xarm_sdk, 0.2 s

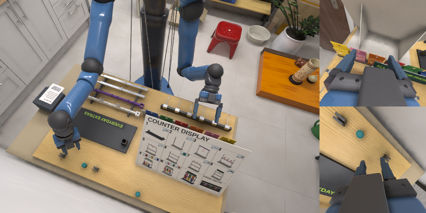R 759 -205 922, 23 -7 -97, 64 -74 21, 44. L 516 380 1017, 86 0 -50, 0 -100 0, 94. Base. Camera 909 195 1763, -48 -4 -88, -19 98 5
right.set_servo_cartesian([759.1, -204.9, 921.8, 167.9, -7.2, 42.7])
right.set_gripper_position(397)
left.set_servo_cartesian([516.0, 380.2, 1016.7, 180.0, -59.7, 0.1])
left.set_gripper_position(850)
base.move(0.0, 0.0, 0.0)

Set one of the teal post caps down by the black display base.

right.set_servo_cartesian([762.7, -200.5, 923.2, 164.3, -3.0, 50.5])
left.set_servo_cartesian([516.1, 380.0, 1016.7, 180.0, -59.7, 0.1])
base.move(-0.1, -0.2, 0.0)
